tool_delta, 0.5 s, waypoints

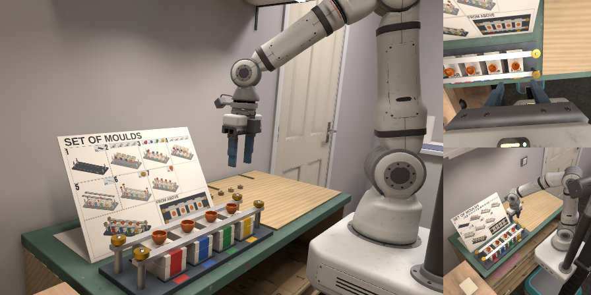R 60 190 845, 0 100 0, 64 0 77, 56. Base. Camera 1286, 1 18 98, 100 -6 0

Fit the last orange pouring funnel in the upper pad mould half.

done
